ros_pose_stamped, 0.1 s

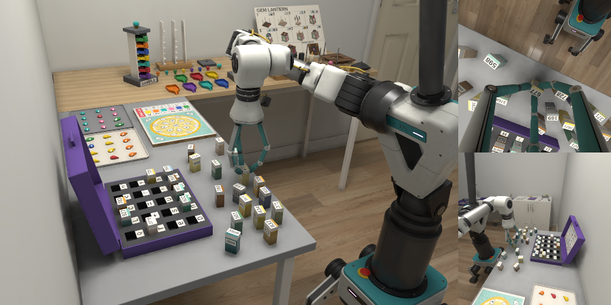R 490 -214 51, 0 0 -100, 15 99 0, 19, tips 0 -15 198, 14 7 199, -15 8 198. Base. Camera 947 534 594, -42 -76 -49, -88 47 3
pose: {position: {x: 0.4902, y: -0.2143, z: 0.0513}, orientation: {x: -0.074, y: -0.997, z: 0.001, w: 0.001}}
gripper: {position: 0.0189}
thumb: {thumb_x: 0.0000, thumb_y: -0.0145, thumb_z: 0.1984}
index: {index_x: 0.0140, index_y: 0.0074, index_z: 0.1987}
middle: {middle_x: -0.0153, middle_y: 0.0080, middle_z: 0.1983}
base: {forward: 0.0000, left: 0.0000, turn_left: 0.000}

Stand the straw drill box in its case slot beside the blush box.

pose: {position: {x: 0.5002, y: -0.2127, z: 0.0990}, orientation: {x: -0.070, y: -0.998, z: 0.000, w: 0.002}}
gripper: {position: 0.0028}
thumb: {thumb_x: 0.0000, thumb_y: -0.0068, thumb_z: 0.1959}
index: {index_x: 0.0020, index_y: 0.0014, index_z: 0.1947}
middle: {middle_x: -0.0019, middle_y: 0.0011, middle_z: 0.1948}
